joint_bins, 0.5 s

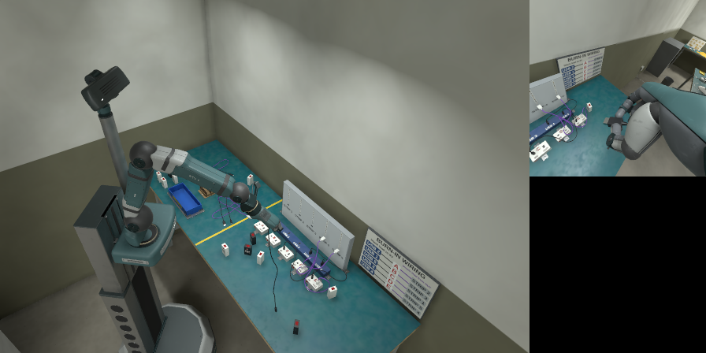R joints 0 9 109 26 38, 604 31 495, 8 37 -93, 86 -49 -12, 4, tips 16 33 106, 18 59 110, 6 45 62. Torso joints 819. Base. Camera 686 -979 1617, -9 76 -65, 99 12 1

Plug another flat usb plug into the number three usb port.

130 106 145 106 189 0 128 128 128 128 128 128 128 128 128 128 128 128 128
